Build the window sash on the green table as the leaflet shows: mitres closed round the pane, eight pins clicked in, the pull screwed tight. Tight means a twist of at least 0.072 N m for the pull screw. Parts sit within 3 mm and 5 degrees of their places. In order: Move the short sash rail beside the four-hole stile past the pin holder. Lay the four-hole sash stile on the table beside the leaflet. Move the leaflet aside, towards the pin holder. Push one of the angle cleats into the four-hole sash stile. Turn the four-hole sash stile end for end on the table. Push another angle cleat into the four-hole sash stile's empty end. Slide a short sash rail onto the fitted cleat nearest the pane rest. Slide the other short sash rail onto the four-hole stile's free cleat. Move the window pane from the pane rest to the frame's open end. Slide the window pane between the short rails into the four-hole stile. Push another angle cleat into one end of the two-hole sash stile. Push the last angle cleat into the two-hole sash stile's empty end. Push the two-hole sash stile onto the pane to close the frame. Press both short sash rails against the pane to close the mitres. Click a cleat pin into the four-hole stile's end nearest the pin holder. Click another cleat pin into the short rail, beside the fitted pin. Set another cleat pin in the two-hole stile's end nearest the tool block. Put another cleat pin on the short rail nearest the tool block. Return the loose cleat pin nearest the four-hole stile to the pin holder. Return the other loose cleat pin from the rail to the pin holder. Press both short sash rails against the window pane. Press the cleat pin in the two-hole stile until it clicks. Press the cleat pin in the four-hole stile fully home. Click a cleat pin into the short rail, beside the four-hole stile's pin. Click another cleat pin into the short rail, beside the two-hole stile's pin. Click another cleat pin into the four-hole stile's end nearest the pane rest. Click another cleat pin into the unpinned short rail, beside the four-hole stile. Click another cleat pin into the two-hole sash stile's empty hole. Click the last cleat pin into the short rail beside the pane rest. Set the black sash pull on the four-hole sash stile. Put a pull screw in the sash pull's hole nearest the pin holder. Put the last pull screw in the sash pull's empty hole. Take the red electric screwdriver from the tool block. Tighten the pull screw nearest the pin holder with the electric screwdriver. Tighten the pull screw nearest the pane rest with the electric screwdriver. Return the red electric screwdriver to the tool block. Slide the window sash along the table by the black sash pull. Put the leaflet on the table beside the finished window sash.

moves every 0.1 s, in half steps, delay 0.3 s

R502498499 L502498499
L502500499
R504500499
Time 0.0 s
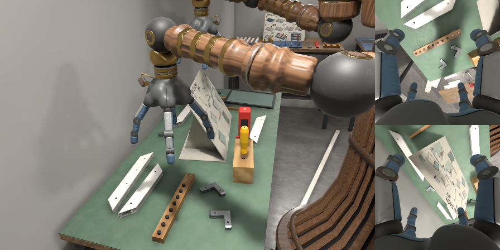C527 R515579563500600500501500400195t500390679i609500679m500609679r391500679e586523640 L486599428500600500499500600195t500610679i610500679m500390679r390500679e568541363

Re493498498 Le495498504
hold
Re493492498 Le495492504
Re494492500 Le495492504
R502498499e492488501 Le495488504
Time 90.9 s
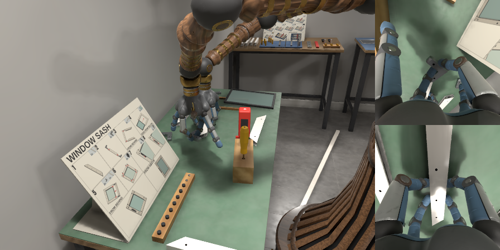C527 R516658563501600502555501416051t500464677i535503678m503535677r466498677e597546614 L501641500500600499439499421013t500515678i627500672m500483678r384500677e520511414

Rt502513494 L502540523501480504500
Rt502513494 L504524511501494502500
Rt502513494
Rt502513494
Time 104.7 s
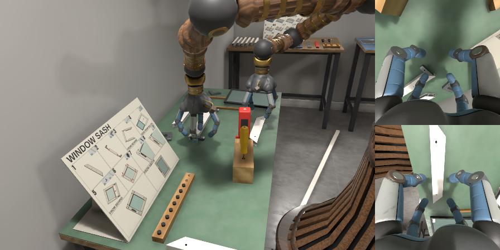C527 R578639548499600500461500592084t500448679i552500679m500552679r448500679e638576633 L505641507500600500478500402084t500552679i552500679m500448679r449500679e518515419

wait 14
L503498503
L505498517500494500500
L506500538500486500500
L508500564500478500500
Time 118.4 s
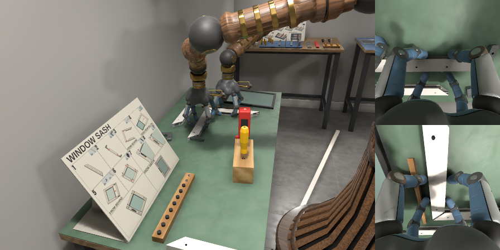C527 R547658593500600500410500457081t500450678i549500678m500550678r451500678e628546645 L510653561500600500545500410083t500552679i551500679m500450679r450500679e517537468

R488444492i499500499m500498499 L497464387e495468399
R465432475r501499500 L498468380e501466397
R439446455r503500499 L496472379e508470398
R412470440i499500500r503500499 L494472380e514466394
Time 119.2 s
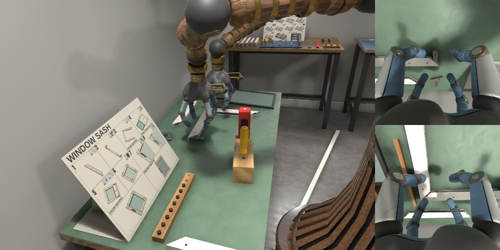C527 R531643582500600500410500457084t500448679i552500679m500552679r447500679e617539639 L508634520500600501545501410085t500552679i552500679m500448679r448500679e515517429

R468496478 L499490382e541476413
R489496494e486502482 L499494382e546478413
L499496382e551480416
L498496380e555480421
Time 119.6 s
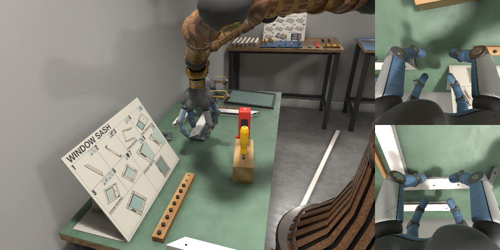C527 R514643571501600500410501457084t500448679i552500679m500552679r448500679e601540622 L507631493500600501544501410085t500552679i552500679m500448679r448500679e523510405

L498502380e558484424
L497500381e560482429
L497500381e558478439
L499504382
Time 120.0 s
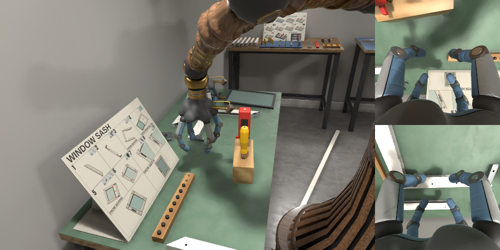C527 R513643570500600500410500457084t500448679i552500679m500552679r448500679e600540620 L506631466500600501544500410085t500552679i552500679m500448679r448500679e535505385

L498504380
L498508380e560494451
L499510382e555494459
L497512383e549500466
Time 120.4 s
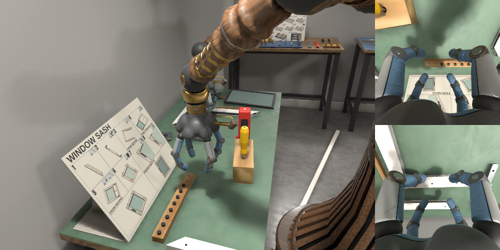C527 R513643570500600500410500457084t500448679i552500679m500552679r448500679e600540620 L505631439501600501544500410085t500552679i552500679m500448679r448500679e550500370

L499514382e551508465
L497516383e548514468
L499518387e540514476
L499516393e537514479
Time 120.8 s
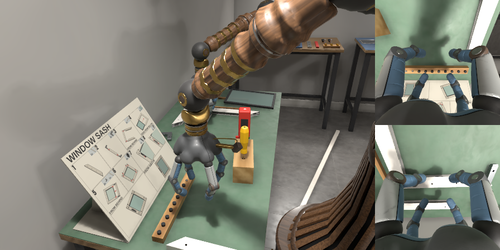C527 R513643570500600500410500457084t500448679i552500679m500552679r448500679e600540621 L504634413501600501544500410085t500552679i552500679m500448679r448500679e564499359

L499512410e526514485
L501508435
L502504461
hold
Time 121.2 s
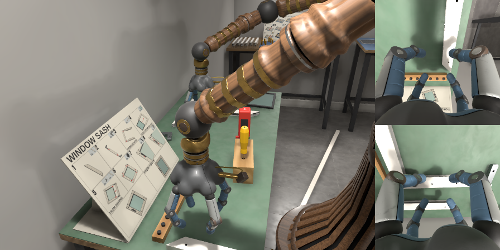C527 R513643570500600500410500457084t500448679i552500679m500552679r448500679e600540621 L503638388501600501545500410085t500552679i552500679m500448679r448500679e575501353

hold
hold
hold
hold
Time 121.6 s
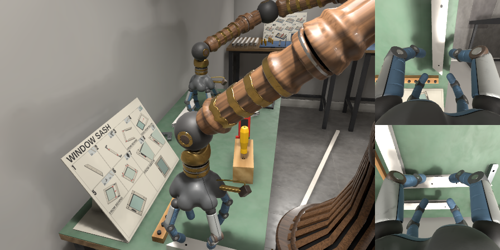C527 R513643570500600500410500457084t500448679i552500679m500552679r448500679e600540621 L503640381501600501545500410085t500552679i552500679m500448679r448500679e578503351

hold
hold
R503498503
hold
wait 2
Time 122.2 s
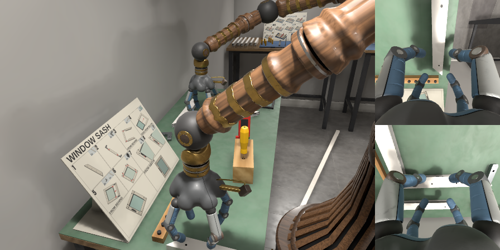C527 R513643570500600500410500457084t500448679i552500679m500552679r448500679e600540621 L503640381501600500545500411085t500552679i552500679m500448679r448500679e578502351

R502518499500496500500 L504520499500502500500
R501538497500494500500 L503546497501504502500
R502552495500496500500 L504564499501504502500e484552504
R501554497500498500500e497516482 L503568497e478550511
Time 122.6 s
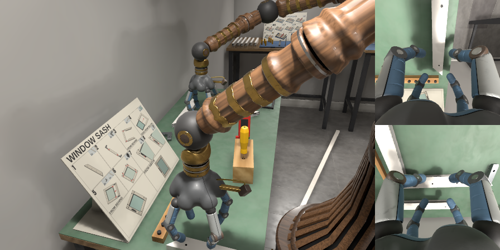C527 R513643571500600500410500457084t500448679i552500679m500552679r448500679e600540621 L503640381500600500544500410085t500552679i552500679m500448679r448500679e578502351

R503546501500498500500e494524479 L502554499
R503530501 L503534503
R505512502 L503512501
hold
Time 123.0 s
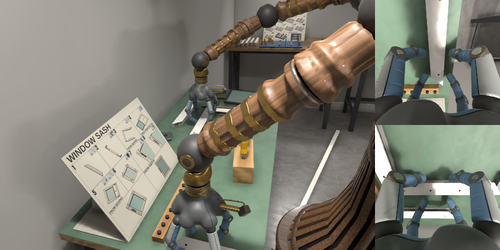C527 R513655570500600500411500454084t500448679i552500679m500552679r448500679e599545617 L503655380500600501542501409085t500552679i552500679m500448679r448500679e576512352

hold
hold
Rt500504499i497500500m500498500r503499500 Lt500497500i497500500m500503500r502500500
Rt500506499i495500500m500496500r505500500 Lt500495500i495500500m500505500r504500500
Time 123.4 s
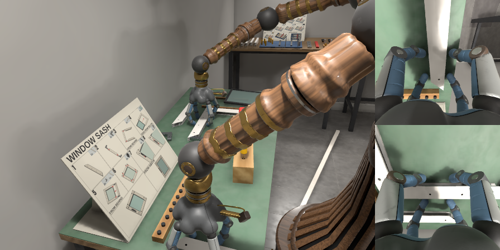C527 R513658570500600500411500454084t500448679i552500679m500552679r448501679e599548615 L503658380500600500542500409085t500552679i552500679m500448679r448500679e575516352

Rm500496500r505500500 Lt500495500r504500500
Rt500504500i495500500m500496500r505500500 Lt500495500i495500500m500505500r504500500
Rt500504500i495500500m500496500r505500500 Lt500495500i495500500m500505500r504500500
Rt500504500i495500500m500496500r505500500 Lt500495500i495500500m500505500r504500500
Rt500504500i495500500m500496500r505500500 Lt500495500i495500500m500505500r504500500
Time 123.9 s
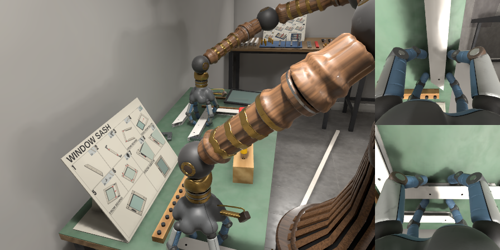C527 R513658570500600500411500454075t500453678i547500679m500548679r452500679e599548615 L503658380500600500542500409075t500547679i548500679m500452679r451500679e575516352

Rt500504500i495500500m500496500r505500500 Lt500495500i495500500m500505500r504500500
Rt500504500i495500500m500496500r505500500 Lt500495500i495500500m500505500r504500500
Rt500504500i495500500m500496500r505500500 Lt500499500i495500500m500505500r504500500
Rt500499500i499500500m500496500r500499500 Lt500501500i500501500m500499500r504500501
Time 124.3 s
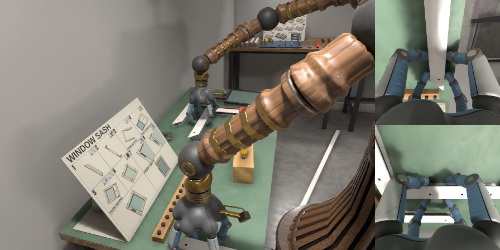C527 R513658570500600500411500454066t500458678i541500679m500544678r457500679e599548615 L503658380500600500542500409064t500541679i542500679m500458679r456500679e575516352

R502500499t500503499i495500498m500496499r506500498 Lr504500501
Rt500509496i487500494m500488495r514500494 Lt500496499i495500499m500505499r503500499
Rt500515494i479501491m501481492r522500491 Lt500489496i486500495m500515495r511499495
Rt500514494i480501491m501481491r520498491 Lt500484494i478500491m500522491r519499491
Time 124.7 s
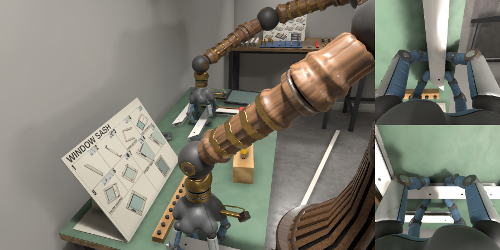C527 R513657570500600500411500454061t500460679i539500679m500541679r459500679e599548615 L503658380500600500542500409060t500540679i540500679m500460679r460500679e575515352

Ri483503493m503483493r518495493 Lt500485494i477502490m499521491r520499491
Ri484505493m505485494 L502494499i479504491m497519492
R503498501i484506493r517493493 L503476501i480507492m495519492r515495494
Ri484507493m506486494r517492493 L503452503i480508491m495518492r514493494
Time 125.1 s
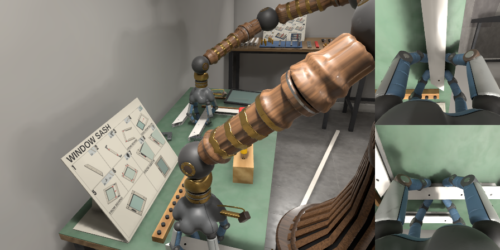C527 R513658570500600500411500454051t500464677i533497677m497535676r465504677e599548615 L503658380500600500542500409051t500535678i536496678m503465678r465503677e575516352

L507426512t500487494
Ri484508493r517491493 L511406528e504432500
L514396546i480510491m494518492r514492494
Ri484509493m507485494r517489493 L515392561
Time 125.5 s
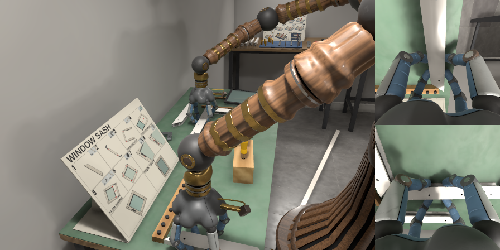C527 R513658570500600500411500454051t500464677i533497677m497535677r465504677e599549615 L503651381500600500542500409050t500535678i535496678m503466677r466504676e576512351

L518392568i480511490r514491494e500428511
L520392567e498426516
Ri484510493m508486494r517488493 L520392567501498497500i480513490m493518492r514490494e497424520
L519394570e498428522
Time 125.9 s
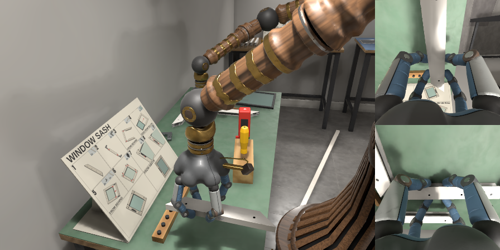C527 R513658570500600500411500453051t500464677i533497677m497535677r465503677e599549615 L506628392499600500543500410050t500535678i535496678m503466677r466504676e579495351

Ri484511493m509486494r517487492 L519394570e501432523
L520396574i480514490m491518492r513489494e501434525
Ri484512493m510486494r517485492 L524406583502498499500e498468516
L524420596e490510502
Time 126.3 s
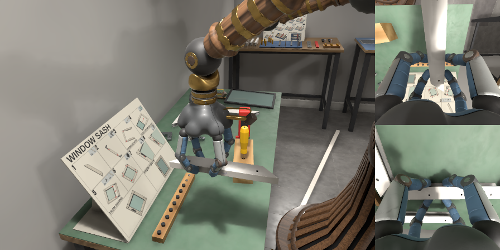C527 R513658570500600500412500453051t500464677i533497677m497535677r465503677e599548615 L510605407500600500543500410050t500535678i535496678m503466677r466503676e580477355

L529440607i480515490m490518492r513488495e473542496
L530458615e450550504
Ri484513492m511486493r517486492 L530476621
L532490625m489518491r513487494
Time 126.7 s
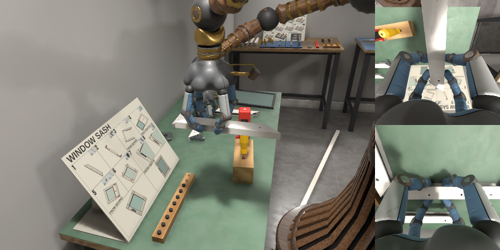C527 R513658570500600500412500453051t500464677i533497677m497535677r465503677e599548615 L514586426499600500544500410050t500535678i535496678m503466677r466503676e581468358

Ri484514492m512486493 L532494625499498498500e403542544
L533496624
L533498622
L533498622e404510585
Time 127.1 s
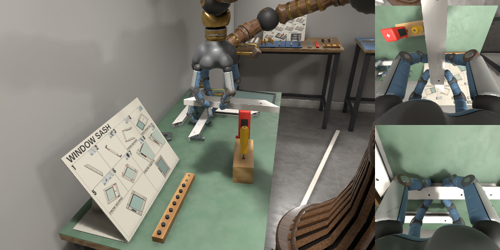C527 R513658570500600500411500453052t500464677i533497677m497535677r465503677e599548615 L521581452499600500544500410050t500535678i535496678m503466677r466503677e568473364

L533498624m488518491e408508594
Rm513485494 L533498624503498501500e414508604
L533502622e420512613
L533512618502500499500t501487494m487519491r514487494e426520619
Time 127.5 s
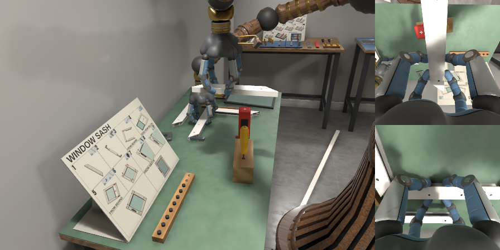C527 R513658570501600500411500454052t500464677i534497677m497536676r465503677e599548615 L527581479500600499545499411050t500535678i535496678m503466677r466503677e546479379

Rt499512495m514485493 L531540606e434538616
L524568589e443558602
L516596558e457574577
L511614528t501487494m486519491e470584550
